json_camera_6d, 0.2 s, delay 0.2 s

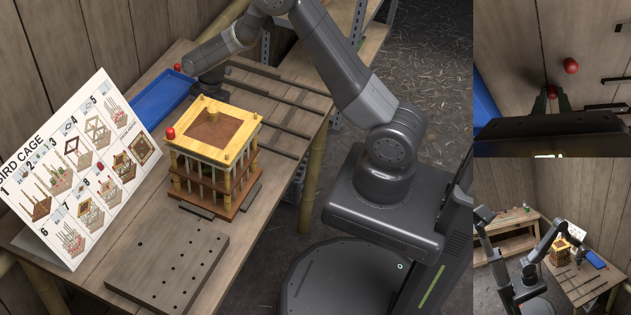R -87 -99 1559, -10 79 61, 89 34 -30, 20. Base. Camera 1081, 0 -67 -75
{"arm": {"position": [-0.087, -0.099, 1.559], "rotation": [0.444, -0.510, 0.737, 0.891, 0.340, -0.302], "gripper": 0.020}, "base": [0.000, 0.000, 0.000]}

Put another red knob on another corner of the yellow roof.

{"arm": {"position": [-0.087, -0.129, 1.525], "rotation": [0.444, -0.510, 0.737, 0.891, 0.342, -0.300], "gripper": 0.000}, "base": [0.000, 0.000, 0.000]}
